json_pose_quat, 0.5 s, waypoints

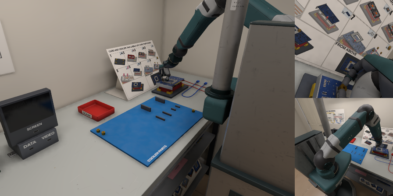R 323 612 68, 0 0 -100, 42 91 0, 2, tips 18 34 106, 19 57 108, 6 45 63. Base. Camera -625 25 478, 72 54 -43, 60 -80 2
{"arm": {"position": [0.323, 0.612, 0.068], "rotation": [0.001, -0.214, -0.977, -0.001], "gripper": 0.002, "thumb": [0.018, 0.034, 0.106], "index": [0.019, 0.057, 0.108], "middle": [0.006, 0.045, 0.063]}, "base": [0.000, 0.000, 0.000]}

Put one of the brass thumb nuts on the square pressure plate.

{"arm": {"position": [0.323, 0.612, 0.067], "rotation": [0.000, -0.214, -0.977, 0.000], "gripper": 0.006, "thumb": [0.014, 0.032, 0.105], "index": [0.023, 0.061, 0.108], "middle": [0.006, 0.045, 0.066]}}
